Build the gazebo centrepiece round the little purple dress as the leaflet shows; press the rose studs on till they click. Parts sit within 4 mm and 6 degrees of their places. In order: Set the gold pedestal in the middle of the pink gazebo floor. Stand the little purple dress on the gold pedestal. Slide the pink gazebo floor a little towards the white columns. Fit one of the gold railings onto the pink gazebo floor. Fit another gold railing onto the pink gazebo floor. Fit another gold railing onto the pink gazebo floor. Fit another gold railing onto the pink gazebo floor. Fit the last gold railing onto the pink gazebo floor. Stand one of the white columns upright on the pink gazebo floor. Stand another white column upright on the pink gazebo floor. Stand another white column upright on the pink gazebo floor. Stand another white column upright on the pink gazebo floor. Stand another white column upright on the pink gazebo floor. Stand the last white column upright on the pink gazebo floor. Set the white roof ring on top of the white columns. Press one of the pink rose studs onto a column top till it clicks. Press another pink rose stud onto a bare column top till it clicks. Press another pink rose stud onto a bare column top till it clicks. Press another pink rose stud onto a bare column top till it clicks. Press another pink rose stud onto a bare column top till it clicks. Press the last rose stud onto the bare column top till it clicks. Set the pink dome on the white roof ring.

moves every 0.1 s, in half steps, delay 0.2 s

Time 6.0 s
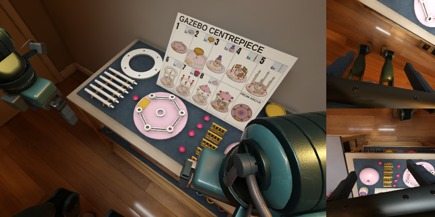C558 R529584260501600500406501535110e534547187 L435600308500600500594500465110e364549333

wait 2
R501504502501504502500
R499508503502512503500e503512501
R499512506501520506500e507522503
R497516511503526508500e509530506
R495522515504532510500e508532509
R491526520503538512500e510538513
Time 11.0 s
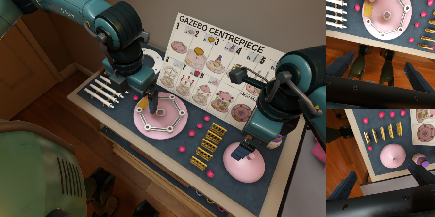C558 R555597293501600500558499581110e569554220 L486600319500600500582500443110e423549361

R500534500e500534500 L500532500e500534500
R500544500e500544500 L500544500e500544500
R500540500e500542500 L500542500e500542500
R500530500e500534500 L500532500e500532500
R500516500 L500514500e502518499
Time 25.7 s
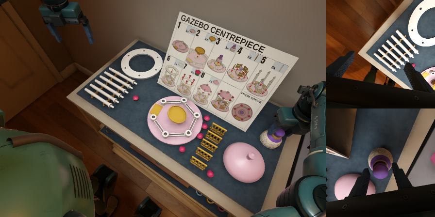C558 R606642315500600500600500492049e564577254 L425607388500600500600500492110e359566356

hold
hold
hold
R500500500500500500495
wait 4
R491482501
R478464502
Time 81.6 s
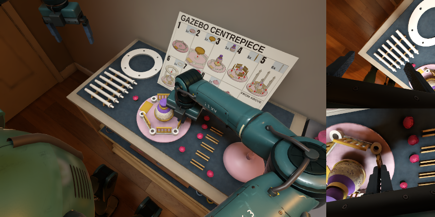C558 R523646330500600502587501450004e557568266 L425607388500600500600500492110e359567356

hold
hold
hold
hold
hold
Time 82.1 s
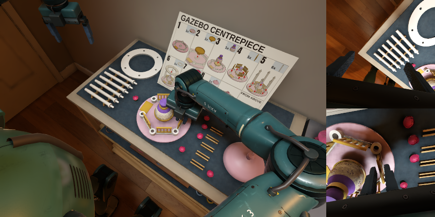C558 R523646330500600501587501450017e557568266 L425607388500600500600500492110e359567356

hold
R500482500 L511514498506490499493
R505462497 L522528494513478499480
R522452482 L533542489520470502500
R542456465500502500500 L539550487525464503476
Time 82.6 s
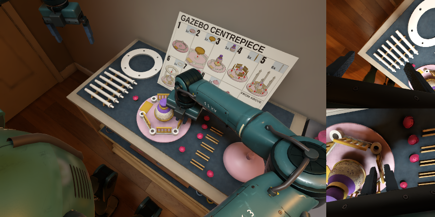C558 R523644330500600502587501450017e557566266 L427609388501600503600499497105e359567356

R561462450500504500500 L544556487528458504500
R572464441 L544560484529454505479
R576466436497504499500 L544560484529454508500
R578466435497504499500 L543560483528454511480
R578466435 L543560483527452514500
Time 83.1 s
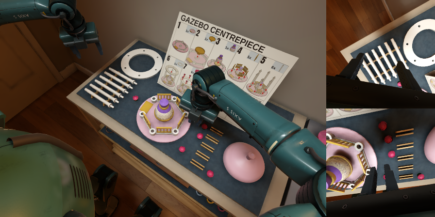C558 R536633318500600502586501448017e565562248 L437623384492596526595499532063e369570361

R578466435500504500500e515488411 L542558481527452516480
R578468435 L543556478525454517500e620516519
R576466436500504500500 L540556477522456520485e624506510
R569470441 L537550480519460519500e616498501
R561472450 L529544482515466517496e603498492
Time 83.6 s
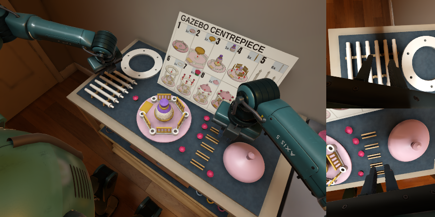C558 R556624301500600502584501446017e568560225 L448638378466586539574499567028e398574366

R548478461499502498500 L519536488509476511500e575494491
R538482470 L510530494504486507500e547494492
R520492483 L503516498e521498496
Le503498501
hold
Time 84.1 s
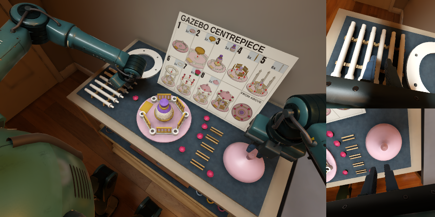C558 R570618289500600501583500444017e568561214 L454648375447577537557499582020e416574364

hold
hold
hold
L498512501
L497522502
L495530503
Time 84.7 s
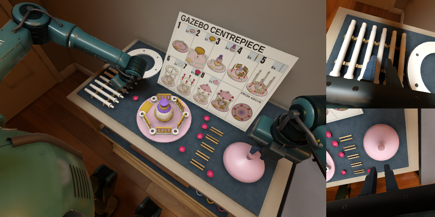C558 R570618289501600501583500444017e568561214 L454649375448577537557499582020e415574364

L495528503
L495526503
L497520502
L498512501
L500504500
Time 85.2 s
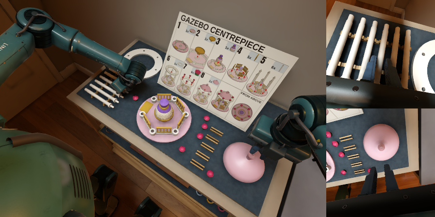C558 R570618289501600501583500444017e568561214 L452656376447577537557500582020e416578364

hold
L500500500500500500488
hold
hold
hold
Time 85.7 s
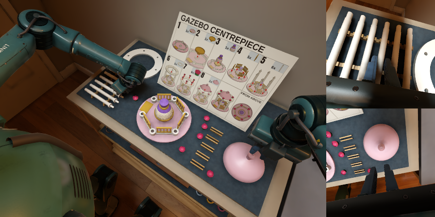C558 R570618289501600501583500444017e568561214 L452657376447577537557500582013e416578364

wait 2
L504480495499500498500
L511458491496502493500
L525438480491506485500
L538428467486508478500
L550418455483510473500
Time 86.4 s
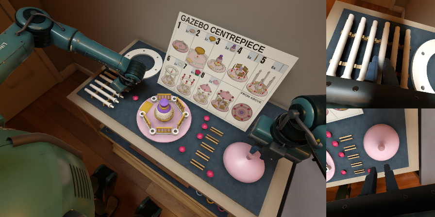C558 R570618289501600501583500444017e568561214 L454651375451579536558499582012e413573365

L557412451481510469500
L558410450480512468500
L560412449477512467500
L570420445473514465500
L582428442470516460500e501484497
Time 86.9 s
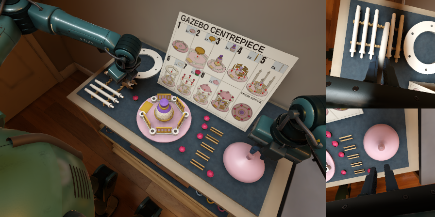C558 R570618289501600501583500444017e568561214 L468629363477594525565496576012e408564365

L595446441467518459500e511496498
L602458441465520458500
L608474442462520458500
L609486444460520459500
L607496448460522459500
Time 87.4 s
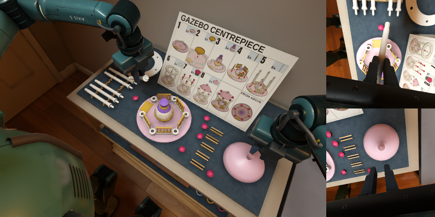C558 R570618289501600501583500444017e568561214 L491613347513599497574492567012e411564365

L605502454459522460500
L596516464457522461500
L584532476459522464500
L562552494464518468500
L542560507471514476500
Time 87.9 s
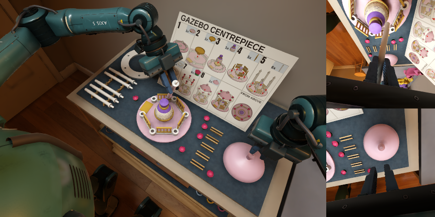C558 R570618289501600501583500444017e568561214 L517613335541580456583488555012e422582362

L521556511482510486500
L509542506491504494500
L503524501
L500508500500500500500
hold
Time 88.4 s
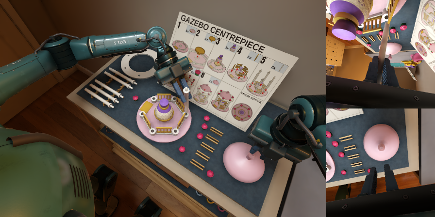C558 R570618289501600501583500444017e568561214 L525626336547563438586485550012e426595358

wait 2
L498504501
L498506501
L499508503
L501506502
L500508500501500502500
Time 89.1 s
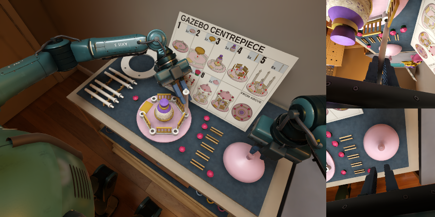C558 R570618289501600501583500444017e568561214 L525627336546564438586485549012e426595358

L499508498
L496506498
L493504497
L493502497
hold
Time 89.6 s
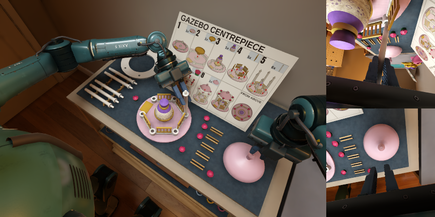C558 R570618289501600501583500444017e568561214 L525628336546564439586486549013e425596358

L500504500499500506500
L504506502495500508500
L505506504495500508500
L505506504495500508500
L507506503496500509500
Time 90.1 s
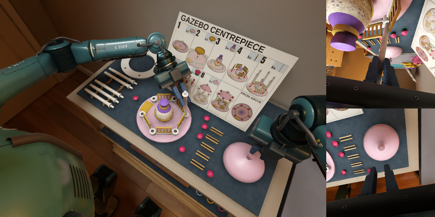C558 R570618289501600501583500444017e568561214 L525629336545564438586488550013e427596357

L507508503496500509500
L505508504497500507500
L505508504496500505500
L505508504497500507500
L507508503497500507500
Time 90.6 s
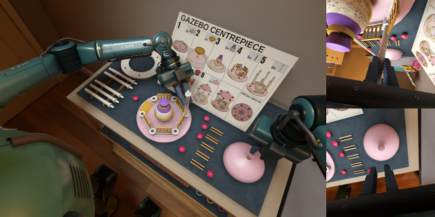C558 R570618289501600501583500444017e568561214 L527631337541564436586495550013e431595355

L504506502
L501504502
hold
hold
L501500502501500502510
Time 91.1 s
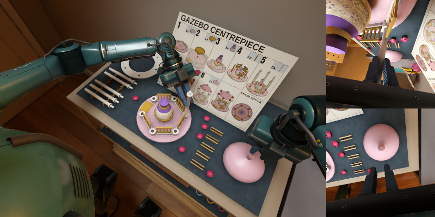C558 R570618289501600501583500444017e568561214 L527633337539565434587499550013e434595354

L501500502501500502506
L502498499500500500500
hold
L500500500500500500507
L500500500
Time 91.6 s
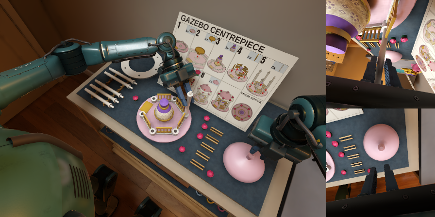C558 R570618289501600501583500444017e568561214 L528632337539565434587499550019e434595354

hold
hold
hold
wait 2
L491488512
L476474526503498501500
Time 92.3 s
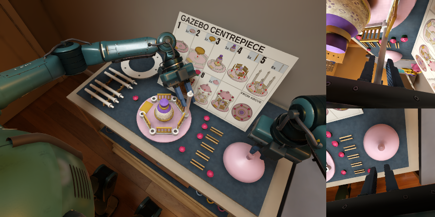C558 R570618289501600501583500444017e568561214 L528632337538565434587499550026e434595354

L450470533514494508500
L425476530528492518500
L403482525537488526500
L390484524542486530497e412434536
L383488523544484534500e420432526
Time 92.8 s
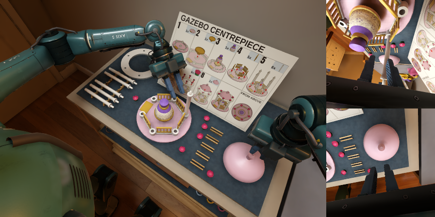C558 R570618289501600501583500444017e568561214 L513626344534579449583499555026e420587362

L380492523544484536500e428434517
L379498521542484537500
L379502521543484539500
L381512520541484540500
L385522520541484543497
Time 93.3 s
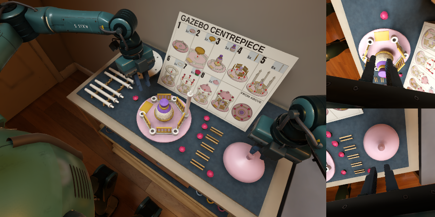C558 R570618289501600501583500444017e568561214 L482625350511599489575499567023e401571366

L391534518539484544500
L399546516537484545500
L409556512537484545500e528504499
L416562509536484546500e544494499
L430562508531486542500e554494497
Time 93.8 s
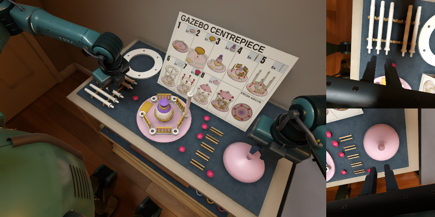C558 R570618289501600501583500444017e568561214 L454634355473594523564500577020e399568366

L443556507526488534500e555496494
L463544504516492523500e542506495
L479534504508496514500e522514498
L491520501e513508499
Le504502500
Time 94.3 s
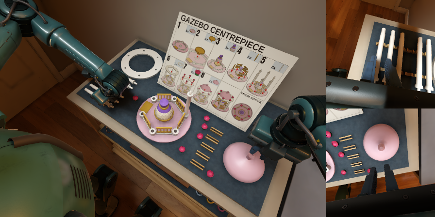C558 R570618289501600501583500444017e568561214 L441648356448577536557500582020e411569365

hold
L500502500500500500500
L500500500
L498510501
L496522500
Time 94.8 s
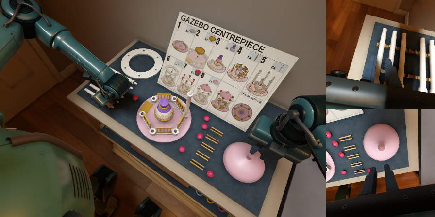C558 R570618289501600501583500444017e568561214 L441649356447577537557500582020e411569365

L494528501
L495528503
L497526502
L498520501
L498512501
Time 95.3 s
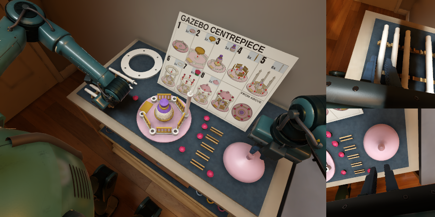C558 R570618289501600501583500444017e568561214 L439655357447577536557500582020e412573365

hold
hold
L500500500500500500488
hold
hold
hold
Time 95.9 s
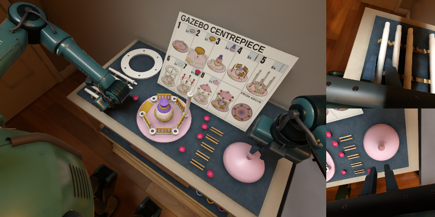C558 R570618289501600501583500444017e568561214 L439657357447577537557500582014e412574365

hold
hold
L504484491498496497500
L512470478495494492500
L525470454492486484500
L539480431490480476500
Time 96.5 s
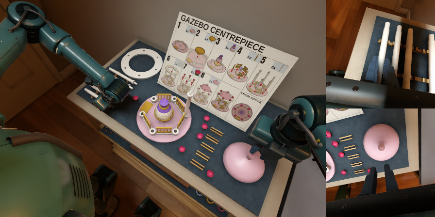C558 R570618289501600501583500444017e568561214 L440654355449579534555500583012e411572365

L552484413487474468500
L561482408486472462500
L569478410488470458500
L575476416490470457500
L580472424493470455500
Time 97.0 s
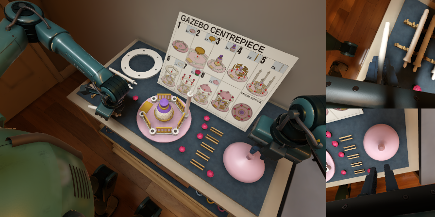C558 R570618289501600501583500444017e568561214 L454648334469594515534496594012e412573365

L582468435495470454500e520498497
L586464445497468453500e521496496
L591462453500470451500e529496494
L591462460503470451500e538494488
L590460463505470452500e545496486
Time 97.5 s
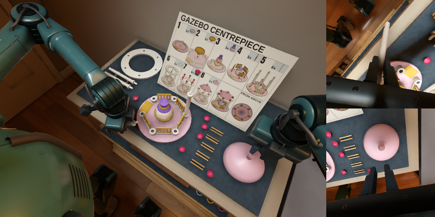C558 R570618289501600501583500444017e568560214 L476639317507599508504492600012e418573364

L591458465510470451500
L592454466513472452500
L591454472516472454500
L589456480519470455500
L587462500520470457500
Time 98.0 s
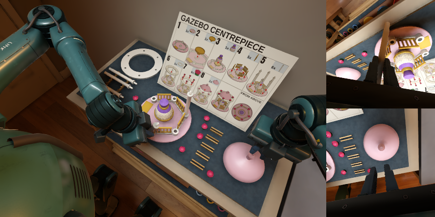C558 R570618289501600501583500444017e568561214 L500628308544587523474488596012e434572357

L580472523521474459500
L560488547517482471500
L537504559512488481500
L517518551506494491500
L508524528502498496500
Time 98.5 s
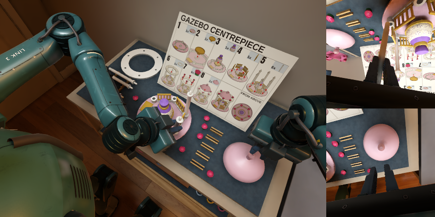C558 R570618289501600501583500444017e568561214 L518623314561565545451486586012e444572351

L502516511
hold
hold
hold
hold
hold
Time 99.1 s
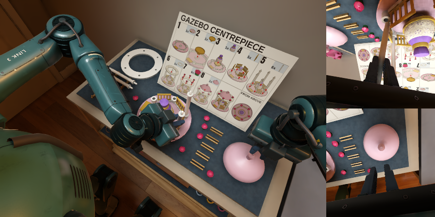C558 R570618289501600501583500444017e568561214 L519626318562564546450486586012e443574352

L500504500
L502508499498502501500
L502510499
L501510502
L502508499
L503504493e507496496
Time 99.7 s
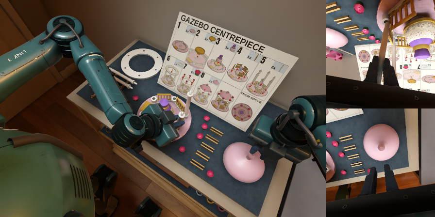C558 R570618289501600501583500444017e568561214 L519628318562564545451486586012e442575352

L505502492499500498500
L504502495
L501504497497500499500
L498506501493500497500
L496508505492502495500
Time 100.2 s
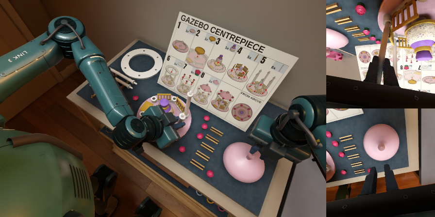C558 R570618289501600501583500444017e568561214 L520628317562564546451486586012e444575352

L497512507491502496500
L497508507492500495500
L496506505493500497500
L494506506493500497500
L497508507493500497500
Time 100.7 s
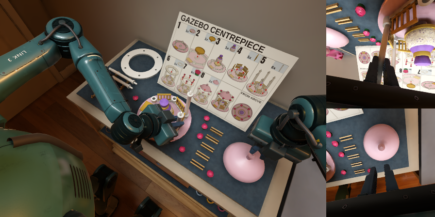C558 R570618289501600501583500444017e568561214 L519630319564565541451493587012e439577354

L497510507493500497500
L497508507493500497500
L497506507
L498506504497498499500
hold
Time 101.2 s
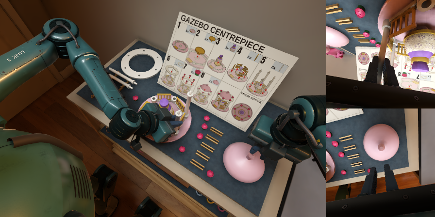C558 R570618289501600501583500444017e568561214 L518632320566565537451500587012e435579357

L498502501500500500500
hold
L498502501500500500510
L500500500501500502507
L500498500500500500510
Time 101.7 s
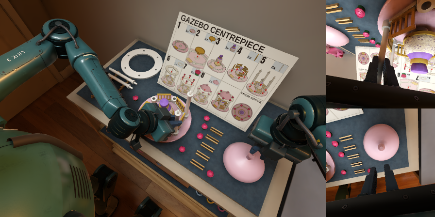C558 R570618289501600501583500444017e568561214 L518632320567565537451501587016e435580357

hold
L500500500500500500500
hold
hold
hold
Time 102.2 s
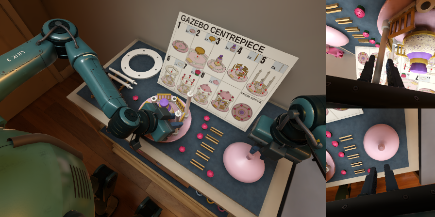C558 R570618289501600501583500444017e568561214 L518632320566565537451501587026e435580357

hold
L486486492
L469478488498504504500
L451486500493512516500e459470521
Re500498500 L441504518486522530500e430458532
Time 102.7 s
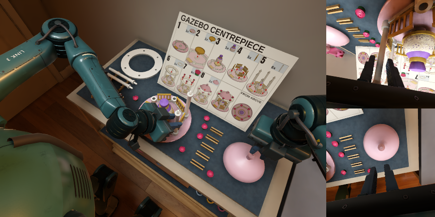C558 R570618289501600501583500444017e568561214 L515630319566566536452501588026e433578358

Re500502500 L432518531482530539500e414456532
L428524535482534544497e414460525
L427524538484534546500e430462515
L427524541487534548500
L424524540490534549500
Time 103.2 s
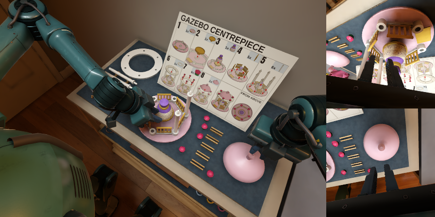C558 R570618289501600501583500444017e568561214 L497634327546588512475500597023e414568365

L424524540493536549500
L425522542497536549500
L422520546500536549500
L422518546503534550500
L424518547506534548500
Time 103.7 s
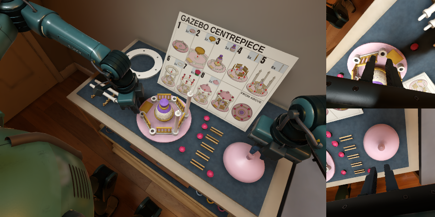C558 R570618289501600501583500444017e568561214 L477640338505600500507500600023e407564365

L426516551509536549500
L425514554513536548497e526488493
L427514553517534546500
L429512553519534545500
L436512549518530541500
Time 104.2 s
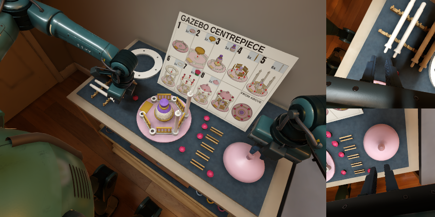C558 R570618289501600501583500444017e568561214 L458644352465592514538500593020e412562364

L446512543518526533500
L462516530514518522500
L475518520508512514500
L487514510504506507500
hold
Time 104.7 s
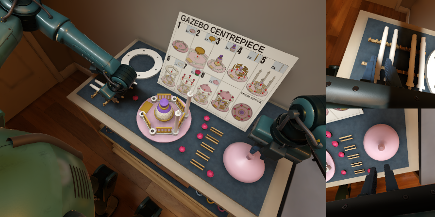C558 R570618289501600501583500444017e568561214 L445648362448578535556500583020e415563364

hold
hold
L498510501
L497520502
L495528503
L495530503
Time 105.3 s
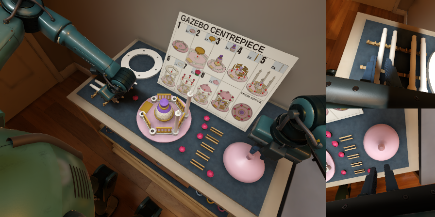C558 R570618289501600501583500444017e568561214 L444650363447577536557500582020e416565364

L498526504
L499520503
hold
hold
L500500500
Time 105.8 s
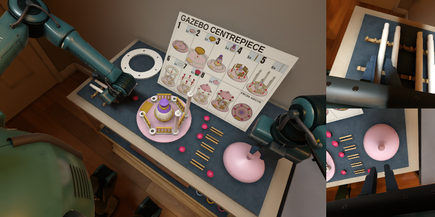C558 R570618289501600501583500444017e568561214 L444657363447577536557501582020e417568364

L500500500500500500488
hold
hold
hold
hold
hold
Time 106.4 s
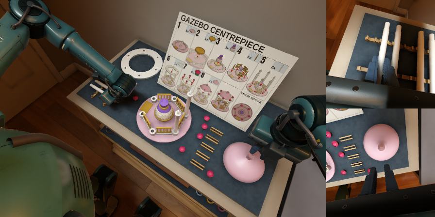C558 R570618289501600501583500444017e568561214 L444657363447577536557501582013e417568364

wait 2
L502484492500498496500
L505468481495498489500
L510462456489496479500
L517466433483492468500e455472504
L527466418479490459500e448476504
L536462410478490453500e446482503
